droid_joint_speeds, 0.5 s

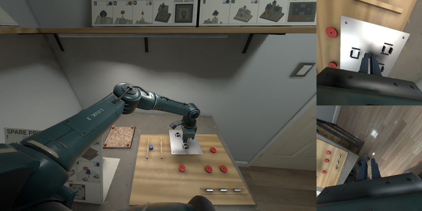R joints 101 102 -85 120 -85 104 -132, 286 -467 280, 0 -1 -100, -50 -86 1, 12. L joints 89 4 -117 63 102 -66 -14, 526 12 76, 0 0 -100, 94 34 0, 7. Torso joints 445. Base. Camera 112 28 590, 77 27 -58, 33 -94 0

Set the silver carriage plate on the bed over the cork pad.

[0.04, 0.00, -0.03, 0.00, 0.00, 0.01, 0.00, 0.89, 0.16, 0.65, -0.13, 0.59, -0.10, 0.12, -0.09, 1.00, -0.001, 0.000, 0.000, 0.000]
